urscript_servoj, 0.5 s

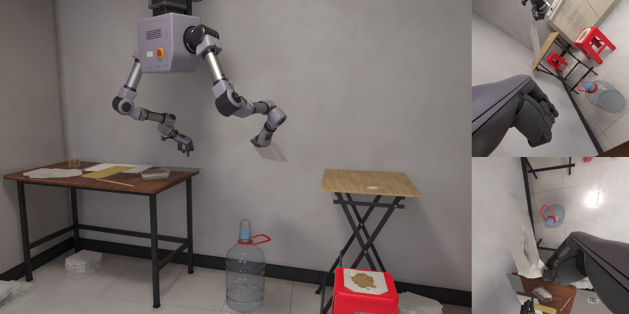R joints -13 33 106 76 -76 103, 364 -253 1033, 19 97 -13, -2 -13 -99, 0, tips 15 38 125, 21 51 126, 5 51 127, -11 47 122, -28 49 110. L joints -28 14 106 54 -45 -85, 299 244 904, 33 2 -94, -46 88 -15, 0, tips 21 -44 80, 20 -45 124, 5 -44 75, -11 -40 66, -27 -37 60. Torso joints 700. Base. Camera -1156 -1586 1279, 71 69 -17, 70 -71 0
servoj([-0.2354, 0.5767, 1.8417, 1.3205, -1.3285, 1.8053]) # right
rq_move(255) # right
set_thumb([0.015, 0.038, 0.125]) # right
set_index([0.021, 0.051, 0.126]) # right
set_middle([0.005, 0.051, 0.127]) # right
set_ring([-0.011, 0.047, 0.122]) # right
set_little([-0.028, 0.049, 0.110]) # right
servoj([-0.4891, 0.2384, 1.8523, 0.9481, -0.7883, -1.4791]) # left
rq_move(255) # left
set_thumb([0.021, -0.044, 0.080]) # left
set_index([0.020, -0.045, 0.124]) # left
set_middle([0.005, -0.044, 0.075]) # left
set_ring([-0.011, -0.040, 0.066]) # left
set_little([-0.027, -0.037, 0.060]) # left
set_torso([0.700])
set_base([0.000, 0.000, 0.0000])

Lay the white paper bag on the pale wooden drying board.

set_thumb([0.017, 0.057, 0.118]) # right
set_index([0.020, 0.040, 0.122]) # right
set_middle([0.005, 0.044, 0.123]) # right
servoj([-0.4888, 0.2379, 1.8522, 0.9465, -0.7885, -1.4787]) # left
set_thumb([0.021, -0.044, 0.081]) # left
set_index([0.020, -0.047, 0.124]) # left
set_middle([0.005, -0.044, 0.074]) # left
set_base([0.059, -0.109, 0.0483])
